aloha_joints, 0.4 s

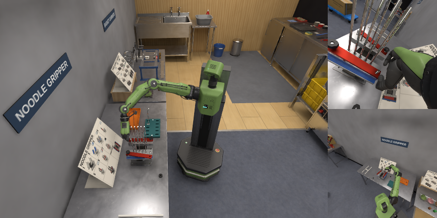R joints -44 128 61 46 114, 565 -511 937, -1 4 -100, 94 33 0, 21, tips 17 22 107, 17 72 108, 6 44 74, -10 40 66. Torso joints 552. Base. Camera 1309 45 1973, -71 -26 -65, -33 95 -2
[-0.772, 2.228, 1.068, 0.801, 1.997, 0.22, 0.017, 0.022, 0.107, 0.017, 0.072, 0.108, 0.006, 0.044, 0.074, -0.010, 0.040, 0.066, 0.552, 0.000, 0.000, 0.000]

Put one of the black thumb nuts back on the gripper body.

[-0.784, 2.156, 1.022, 0.782, 1.872, 0.26, 0.016, 0.019, 0.107, 0.016, 0.075, 0.108, 0.006, 0.044, 0.074, -0.010, 0.040, 0.065, 0.552, 0.000, 0.000, 0.000]
